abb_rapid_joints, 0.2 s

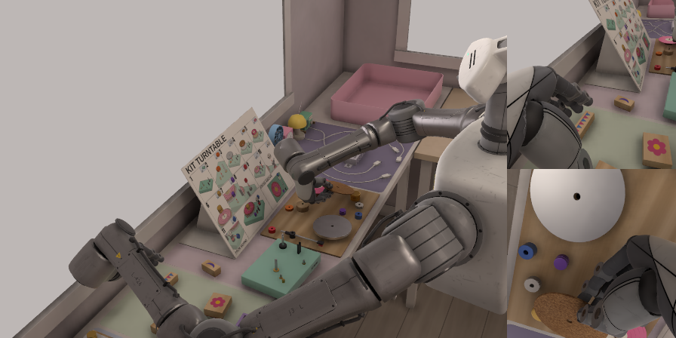R joints 57 42 -73 88 57 -104 -24, 612 -346 79, -15 -92 -37, 6 37 -93, 0, tips 18 45 134, 26 60 135, 7 59 135, -11 46 60. L joints 40 49 -18 78 98 -79 -17, 676 313 166, -29 -42 -86, -74 67 -8, 104, tips 9 10 133, 25 -112 135, 7 -113 135, -11 -113 131. Torso joints 737. Base. Camera -202 1037 1114, 53 -67 -51, -80 -60 -5
T_ROB_R: MoveAbsJ [57.0,42.3,-72.9,88.0,57.1,-104.4,-23.9], vmax, fine, tool0;
T_ROB_R: g_MoveTo 0.0;
T_ROB_R: Set_thumb [17.6,44.7,134.3];
T_ROB_R: Set_index [26.0,59.7,135.3];
T_ROB_R: Set_middle [7.0,59.4,135.0];
T_ROB_R: Set_ring [-10.8,45.7,60.3];
T_ROB_L: MoveAbsJ [39.5,48.6,-18.0,77.5,97.9,-78.5,-17.4], vmax, fine, tool0;
T_ROB_L: g_MoveTo 103.7;
T_ROB_L: Set_thumb [8.8,9.9,133.1];
T_ROB_L: Set_index [24.9,-112.5,134.8];
T_ROB_L: Set_middle [6.5,-112.5,135.3];
T_ROB_L: Set_ring [-11.4,-113.3,131.3];
Set_torso [737.1];
Set_base [0.0,0.0,0.0];

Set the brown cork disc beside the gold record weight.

T_ROB_R: MoveAbsJ [55.3,43.8,-70.7,85.5,59.1,-104.9,-20.2], vmax, fine, tool0;
T_ROB_R: Set_thumb [19.0,55.4,130.6];
T_ROB_R: Set_index [24.7,54.1,133.4];
T_ROB_R: Set_middle [6.5,55.1,133.0];
T_ROB_R: Set_ring [-10.8,45.5,60.4];
Set_base [0.0,-0.1,0.0];
